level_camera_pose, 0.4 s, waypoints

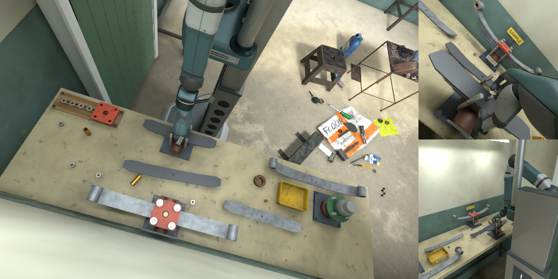R 47 764 326, 0 100 5, -24 5 -97, 31, tips 15 15 108, 16 79 108, 6 43 69. Base. Camera 866, 19 91 37, 98 -21 0
R512691331500600505476505403031t500500500i500500500m500500500 B500500500

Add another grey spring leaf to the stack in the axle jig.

R512685331500600505477505403018t502512499i502488500m500501506
